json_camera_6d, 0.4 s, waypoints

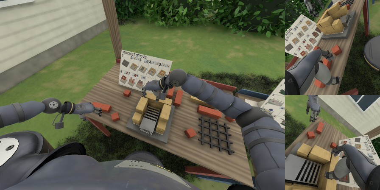R 49 13 573, 1 60 80, -85 -42 32, 65, tips 15 7 124, 24 87 126, 6 87 126, -10 40 66, -22 40 59. L -314 139 605, 0 60 80, -89 35 -27, 65, tips 15 -7 124, 24 -87 125, 6 -87 125, -10 -41 66, -21 -39 60. Base. Camera 1464, 0 -60 -80
{"right": {"position": [0.049, 0.013, 0.573], "rotation": [-0.527, 0.680, -0.510, -0.850, -0.417, 0.322], "gripper": 0.065, "thumb": [0.015, 0.007, 0.124], "index": [0.024, 0.087, 0.126], "middle": [0.006, 0.087, 0.126], "ring": [-0.010, 0.040, 0.066], "little": [-0.022, 0.040, 0.059]}, "left": {"position": [-0.314, 0.139, 0.605], "rotation": [0.447, 0.714, -0.539, -0.895, 0.354, -0.273], "gripper": 0.065, "thumb": [0.015, -0.007, 0.124], "index": [0.024, -0.087, 0.125], "middle": [0.006, -0.087, 0.125], "ring": [-0.010, -0.041, 0.066], "little": [-0.021, -0.039, 0.060]}, "base": [0.000, 0.000, 0.000]}

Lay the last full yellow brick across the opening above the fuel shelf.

{"right": {"position": [0.157, -0.009, 0.580], "rotation": [-0.785, 0.500, -0.366, -0.620, -0.622, 0.478], "gripper": 0.066, "thumb": [0.015, 0.006, 0.124], "index": [0.024, 0.087, 0.126], "middle": [0.006, 0.087, 0.126], "ring": [-0.010, 0.040, 0.066], "little": [-0.021, 0.039, 0.060]}, "left": {"position": [-0.318, 0.091, 0.651], "rotation": [0.816, 0.462, -0.348, -0.578, 0.645, -0.499], "gripper": 0.065, "thumb": [0.015, -0.006, 0.124], "index": [0.024, -0.087, 0.125], "middle": [0.006, -0.087, 0.125], "ring": [-0.010, -0.041, 0.066], "little": [-0.021, -0.039, 0.060]}, "base": [0.000, 0.000, 0.000]}
